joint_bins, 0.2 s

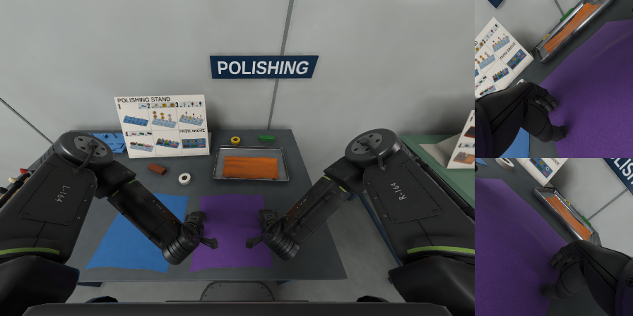R joints 86 21 -143 131 14 -80 136, 342 -93 13, 2 0 -100, 100 4 2, 36, tips 13 13 105, 17 61 105, 4 62 105, -11 60 102, -23 62 92. L joints 86 27 -147 134 11 -81 139, 334 130 13, 1 -1 -100, -100 -4 -1, 36, tips 13 -14 104, 18 -62 105, 3 -63 105, -11 -61 102, -23 -62 92. Torso joints 806. Base. Head 0 48. Camera 129 0 625, 67 0 -74, 0 -100 0

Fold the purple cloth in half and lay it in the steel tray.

128 128 128 128 128 128 128 63 128 129 128 128 128 128 128 128 128 128 128 128 128 128 128 128 128 128 128 128 128 128 66 128 127 128 128 129 129 128 128 129 128 128 128 128 128 128 128 128 128 128 128 128
